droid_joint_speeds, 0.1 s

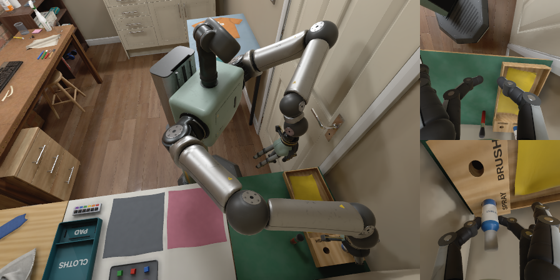R joints 110 27 -121 71 -52 17 22, 742 -187 98, 33 18 -93, -47 88 1, 24, tips 0 -22 144, 23 80 144, 0 20 146, -23 83 144. L joints 127 10 -107 115 -65 29 55, 401 -13 152, 0 0 -100, 79 62 0, 24, tips 0 22 145, 23 -102 129, 0 -20 146, -23 -102 129. Torso joints 627. Base. Camera 401 -512 917, -34 47 -81, 85 52 -6

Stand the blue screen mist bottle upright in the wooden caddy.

[-0.05, 0.01, 0.00, -0.01, 0.03, -0.03, -0.01, 0.93, 0.000, 0.000, 0.000, 0.000, 0.000, 0.000, 0.000, 0.000, 0.000, 0.000, 0.000, 0.000, 0.00, 0.00, 0.00, 0.00, 0.00, 0.00, 0.00, 0.81, 0.000, 0.000, 0.000, 0.000, 0.000, 0.000, 0.000, 0.000, 0.000, 0.000, 0.000, 0.000, 0.000, 0.000, 0.000, 0.00]
